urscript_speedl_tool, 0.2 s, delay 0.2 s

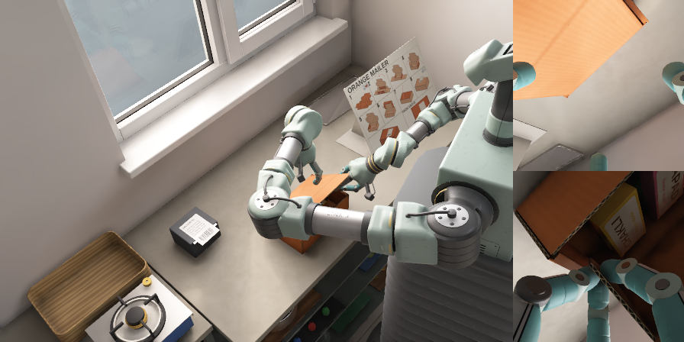R 117 1189 1106, -66 73 20, -67 -69 27, 0, tips 0 -7 146, 12 3 147, -4 2 145. L -14 1025 1026, -13 96 25, -88 1 -48, 112, tips 0 64 147, 55 -32 147, -55 -32 147. Base. Camera 1291, -9 70 71, 99 13 0

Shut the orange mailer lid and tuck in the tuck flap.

speedl(in_tool([-0.002, -0.001, 0.000, 0.00, 0.00, 0.00]), a=5) # right
rq_move(252) # right
set_thumb([0.000, 0.000, 0.000]) # right
set_index([0.000, 0.000, 0.000]) # right
set_middle([0.000, 0.000, 0.000]) # right
speedl(in_tool([-0.006, -0.082, 0.057, -0.11, 0.11, 0.33]), a=5) # left
rq_move(0) # left
set_thumb([0.000, 0.043, 0.000]) # left
set_index([0.040, -0.022, -0.001]) # left
set_middle([-0.040, -0.022, -0.001]) # left
set_base([0.000, 0.000, 0.00])
